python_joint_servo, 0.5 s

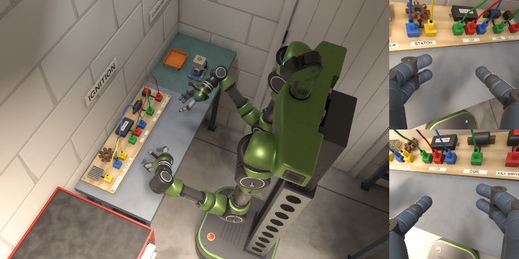R joints 19 -4 125 72 -102 70, 505 -174 171, 63 39 -68, 31 -92 -24, 60, tips 0 -39 145, 12 38 147, -12 38 147. L joints 14 -5 126 70 -98 71, 507 147 171, 62 -39 -68, -31 -92 24, 60, tips 0 39 145, 12 -38 146, -12 -38 146. Torso joints 638. Base. Camera 100 849 1631, 17 -52 -84, -92 -39 6
right.servo_j([0.330, -0.073, 2.183, 1.257, -1.781, 1.226])
right.gripper.move(0.060)
right.move_thumb(0.000, -0.039, 0.145)
right.move_index(0.012, 0.038, 0.147)
right.move_middle(-0.012, 0.038, 0.147)
left.servo_j([0.251, -0.089, 2.197, 1.226, -1.715, 1.247])
left.gripper.move(0.060)
left.move_thumb(0.000, 0.039, 0.145)
left.move_index(0.012, -0.038, 0.146)
left.move_middle(-0.012, -0.038, 0.146)
torso.move(0.638)
base.move(0.000, 0.000, 0.000)

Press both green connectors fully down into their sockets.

right.servo_j([0.377, -0.108, 2.238, 1.292, -1.949, 0.866])
left.servo_j([0.376, -0.099, 2.234, 1.298, -1.952, 0.881])
left.move_index(0.012, -0.038, 0.147)
